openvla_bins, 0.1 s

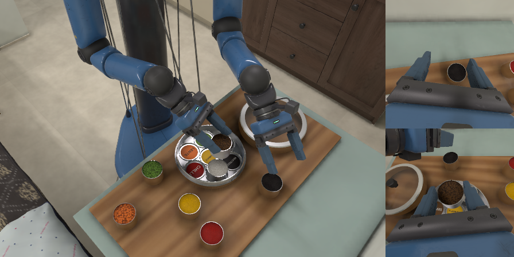R 73 30 869, 71 67 23, -48 69 -54, 56. L 237 85 829, 37 93 4, -89 36 -29, 78. Camera 1613, 1 -60 -80

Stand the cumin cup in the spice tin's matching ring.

132 119 136 129 124 124 121 128 128 128 128 128 128 211
